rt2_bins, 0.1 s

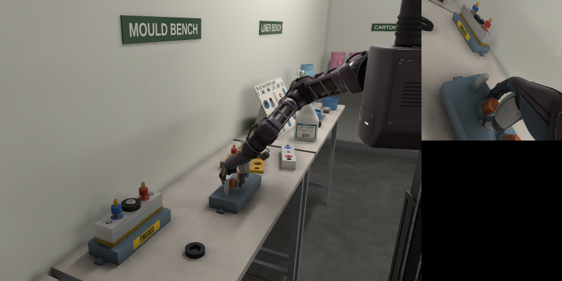R 449 -192 59, 2 -2 -100, 99 10 1, 31, tips 12 17 104, 20 61 105, 6 61 105, -9 36 47, -18 35 43. Base. Camera 365 852 559, 14 -94 -32, -99 -15 0

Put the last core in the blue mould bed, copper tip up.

0 128 127 133 128 128 128 33 128 130 129 128 127 129 128 127 129 128 127 128 127 130 128 128 128 128
